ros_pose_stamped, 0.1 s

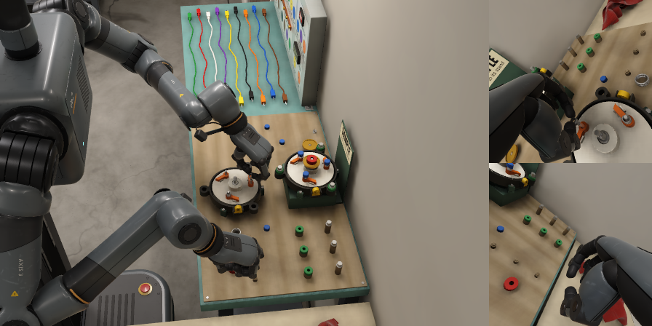R 429 -280 117, 0 0 -100, 100 1 0, 4, tips 17 31 108, 25 61 109, 6 44 75, -13 40 67. L 493 15 70, 0 1 -100, -83 56 0, 0, tips 17 -34 107, 25 -55 109, 6 -45 64, -14 -42 56. Base. Camera 368 -922 1148, 7 67 -74, 99 -10 1
right_pose: {position: {x: 0.4290, y: -0.2798, z: 0.1166}, orientation: {x: -0.704, y: -0.711, z: 0.001, w: 0.002}}
right_gripper: {position: 0.0042}
right_thumb: {thumb_x: 0.0168, thumb_y: 0.0315, thumb_z: 0.1076}
right_index: {index_x: 0.0252, index_y: 0.0606, index_z: 0.1091}
right_middle: {middle_x: 0.0056, middle_y: 0.0437, middle_z: 0.0748}
right_ring: {ring_x: -0.0131, ring_y: 0.0400, ring_z: 0.0667}
left_pose: {position: {x: 0.4928, y: 0.0150, z: 0.0701}, orientation: {x: -0.467, y: 0.884, z: 0.002, w: 0.002}}
left_gripper: {position: 0.0000}
left_thumb: {thumb_x: 0.0175, thumb_y: -0.0342, thumb_z: 0.1074}
left_index: {index_x: 0.0247, index_y: -0.0552, index_z: 0.1088}
left_middle: {middle_x: 0.0056, middle_y: -0.0448, middle_z: 0.0638}
left_ring: {ring_x: -0.0135, ring_y: -0.0423, ring_z: 0.0565}
base: {forward: 0.0000, left: 0.0000, turn_left: 0.000}

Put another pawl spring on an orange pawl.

right_pose: {position: {x: 0.4294, y: -0.2796, z: 0.1163}, orientation: {x: -0.704, y: -0.711, z: 0.001, w: 0.002}}
right_thumb: {thumb_x: 0.0170, thumb_y: 0.0320, thumb_z: 0.1076}
right_index: {index_x: 0.0248, index_y: 0.0612, index_z: 0.1091}
right_middle: {middle_x: 0.0056, middle_y: 0.0438, middle_z: 0.0749}
right_ring: {ring_x: -0.0131, ring_y: 0.0400, ring_z: 0.0668}
left_pose: {position: {x: 0.4931, y: 0.0139, z: 0.0657}, orientation: {x: -0.466, y: 0.885, z: 0.001, w: 0.002}}
left_gripper: {position: 0.0003}
left_thumb: {thumb_x: 0.0184, thumb_y: -0.0390, thumb_z: 0.1054}
left_index: {index_x: 0.0247, index_y: -0.0511, index_z: 0.1065}
left_middle: {middle_x: 0.0056, middle_y: -0.0443, middle_z: 0.0644}
left_ring: {ring_x: -0.0133, ring_y: -0.0420, ring_z: 0.0566}
